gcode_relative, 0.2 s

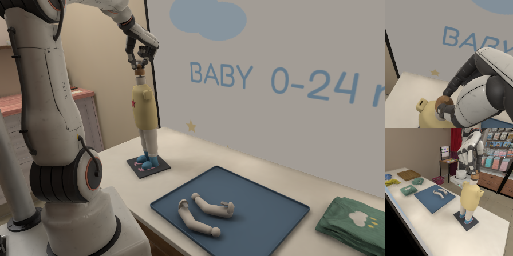R 441 481 480, -7 39 -92, 99 10 -3, 6, tips 21 47 176, 22 85 178, 9 64 89, -14 60 80, -31 59 72. Base. Camera 40 -557 618, 49 79 -37, 84 -55 -6

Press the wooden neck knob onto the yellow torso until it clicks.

G91 G1 X0.3 Y-0.1 Z-5.1 A0.0 B0.0 C0.0 S0.0
